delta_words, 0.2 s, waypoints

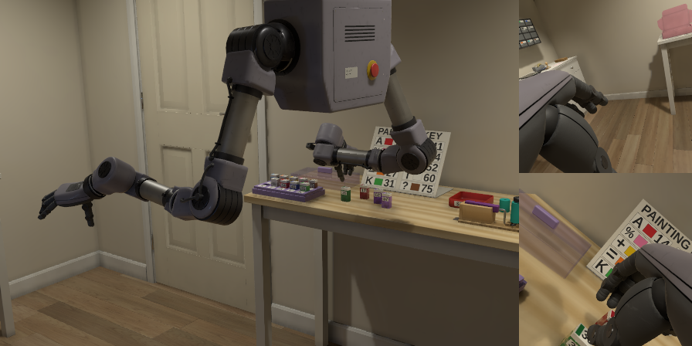R 280 479 2048, 14 96 23, 51 -27 81, 28, tips 15 25 125, 22 68 125, 5 69 125, -11 40 66, -27 38 59. L -517 450 1543, -30 87 39, 94 34 -5, 96, tips 15 12 123, 26 -105 124, 5 -106 125, -16 -106 122, -40 -102 103. Base. Camera 572, -1 22 98, 100 3 0

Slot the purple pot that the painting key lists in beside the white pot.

R right 80 down 10 near 40 tipaway 1 ccw 1 tipright 1 close 1t500500500i500499500m500499500r500500499l500500500 L right 0 tipaway 0 B500500500
